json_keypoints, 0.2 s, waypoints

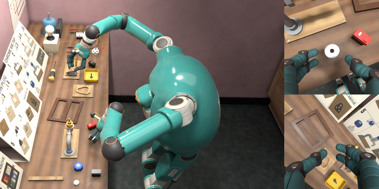R 514 -241 240, 43 4 -90, 70 -64 30, 17, tips 0 -17 145, 12 17 147, -12 16 146. L 391 78 62, 39 -17 -90, -41 -91 0, 54, tips 0 36 145, 12 -35 147, -12 -35 146. Base. Camera 362 1263 1381, -11 -74 -66, -99 8 8
{"right": {"points": [462.7, -246.8, 348.2, 501.1, -229.6, 234.3, 526.9, -253.3, 245.4], "thumb": [0.0, -17.4, 145.5], "index": [11.5, 16.6, 146.6], "middle": [-11.5, 16.1, 146.3]}, "left": {"points": [344.5, 98.4, 170.5, 376.0, 43.8, 61.9, 406.6, 111.4, 62.2], "thumb": [0.0, 36.2, 145.4], "index": [11.5, -35.3, 146.8], "middle": [-11.5, -34.7, 146.4]}, "base": [0.0, 0.0, 0.000]}

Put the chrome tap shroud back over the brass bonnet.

{"right": {"points": [462.7, -246.9, 348.3, 501.2, -229.6, 234.4, 527.0, -253.3, 245.5], "thumb": [0.0, -17.5, 145.5], "index": [11.5, 17.0, 146.6], "middle": [-11.5, 16.2, 146.3]}, "left": {"points": [351.7, 94.9, 152.5, 383.7, 40.4, 43.9, 413.9, 108.6, 44.2], "thumb": [0.0, 36.9, 145.4], "index": [11.5, -35.4, 146.9], "middle": [-11.5, -34.0, 146.3]}, "base": [-0.1, -0.2, 0.000]}
